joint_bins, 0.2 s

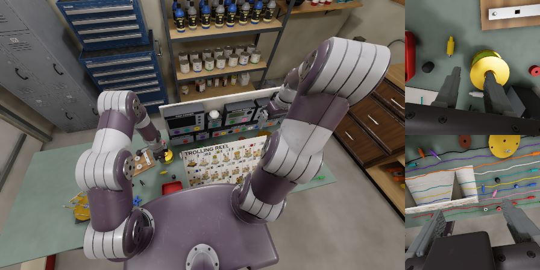R joints 37 20 0 115 0 45 -37, 344 -402 354, 0 0 -100, 0 -100 0, 94. L joints -10 48 20 103 -3 8 -74, 409 126 103, 1 1 -100, 100 4 1, 38. Torso joints 892. Base. Camera 6 -15 895, 53 -12 -84, -22 -98 0

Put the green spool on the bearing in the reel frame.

128 126 128 130 128 127 127 255 128 127 129 130 128 127 128 103 128 128 128 128
